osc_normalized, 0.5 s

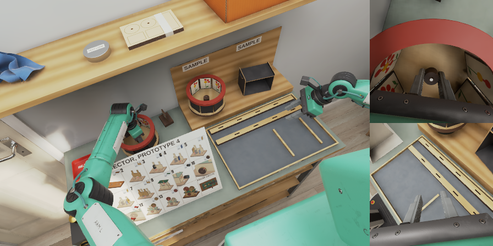R 509 -305 174, 30 50 -81, 86 -50 1, 38. L 724 304 70, 0 -1 -100, -94 -33 1, 27. Base. Camera 112 181 958, 56 -10 -82, -35 -93 -13

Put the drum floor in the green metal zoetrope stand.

[0.000, 0.000, 0.000, 0.000, 0.000, 0.000, 0.31, 0.005, 0.001, -0.002, 0.000, 0.000, 0.000, 0.07, 0.000, 0.000, 0.000]
